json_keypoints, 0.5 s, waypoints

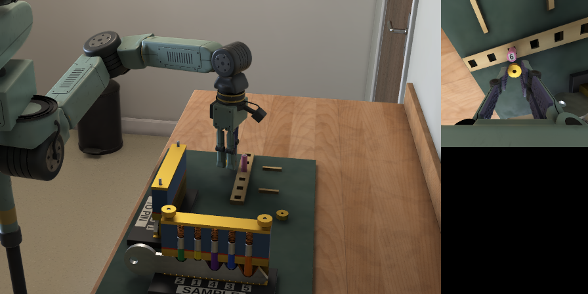R 654 140 50, 0 0 -100, -43 -90 0, 24. Base. Camera 616 -1220 744, 1 90 -44, 100 0 2
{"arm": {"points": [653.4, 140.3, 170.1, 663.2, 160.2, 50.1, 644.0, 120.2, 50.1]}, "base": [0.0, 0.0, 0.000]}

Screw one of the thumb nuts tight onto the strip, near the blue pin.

{"arm": {"points": [579.0, 58.0, 294.0, 590.6, 71.8, 174.0, 567.1, 43.4, 174.1]}, "base": [-0.1, 0.1, 0.000]}
